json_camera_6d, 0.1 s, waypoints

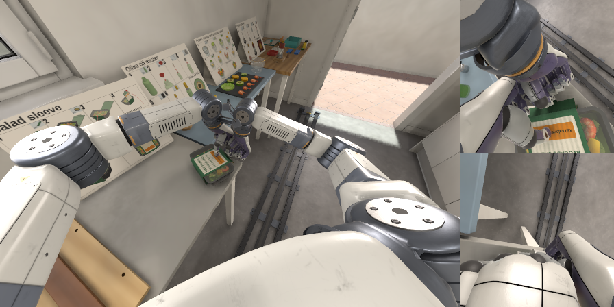R -9 21 644, -57 78 27, 58 14 80, 0, tips 21 45 80, 17 50 125, 6 44 74, -10 40 66, -22 39 59. L -35 -11 622, -19 82 54, -56 36 -74, 27, tips 15 -17 125, 15 -74 125, 7 -43 74, -10 -40 66, -21 -39 59. Base. Camera 1305, 0 -65 -76
{"right": {"position": [-0.009, 0.021, 0.644], "rotation": [-0.582, -0.615, 0.531, 0.580, 0.143, 0.802], "gripper": 0.000, "thumb": [0.021, 0.045, 0.080], "index": [0.017, 0.050, 0.125], "middle": [0.006, 0.044, 0.074], "ring": [-0.010, 0.040, 0.066], "little": [-0.022, 0.039, 0.059]}, "left": {"position": [-0.035, -0.011, 0.622], "rotation": [0.804, 0.447, -0.392, -0.563, 0.360, -0.744], "gripper": 0.027, "thumb": [0.015, -0.017, 0.125], "index": [0.015, -0.074, 0.125], "middle": [0.007, -0.043, 0.074], "ring": [-0.010, -0.040, 0.066], "little": [-0.021, -0.039, 0.059]}, "base": [0.000, 0.000, 0.000]}

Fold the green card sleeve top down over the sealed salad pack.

{"right": {"position": [-0.010, 0.017, 0.640], "rotation": [-0.581, -0.616, 0.531, 0.498, 0.247, 0.831], "gripper": 0.000, "thumb": [0.022, 0.046, 0.081], "index": [0.017, 0.047, 0.124], "middle": [0.006, 0.044, 0.075], "ring": [-0.010, 0.040, 0.066], "little": [-0.022, 0.039, 0.059]}, "left": {"position": [-0.037, -0.007, 0.626], "rotation": [0.781, 0.475, -0.405, -0.591, 0.352, -0.726], "gripper": 0.012, "thumb": [0.016, -0.027, 0.124], "index": [0.015, -0.074, 0.126], "middle": [0.007, -0.043, 0.074], "ring": [-0.010, -0.040, 0.066], "little": [-0.021, -0.039, 0.059]}, "base": [0.000, 0.000, 0.000]}
